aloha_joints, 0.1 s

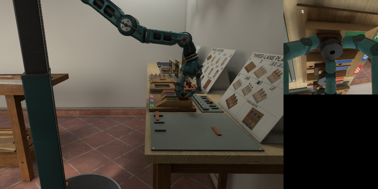R joints 34 44 39 -6 -58 -166, 515 -294 78, -18 19 -97, -67 70 26, 43, tips 0 -30 152, 26 15 152, -26 15 152. Torso joints 841. Base. Camera -27 -1055 321, 38 89 -26, 92 -39 -1
[0.593, 0.764, 0.680, -0.102, -1.018, -2.893, 0.29, 0.000, -0.030, 0.152, 0.026, 0.015, 0.152, -0.026, 0.015, 0.152, 0.841, 0.000, 0.000, 0.000]

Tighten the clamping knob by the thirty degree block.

[0.594, 0.772, 0.660, -0.102, -1.010, -2.896, 0.29, 0.000, -0.030, 0.152, 0.026, 0.015, 0.152, -0.026, 0.015, 0.152, 0.841, 0.000, 0.000, 0.000]
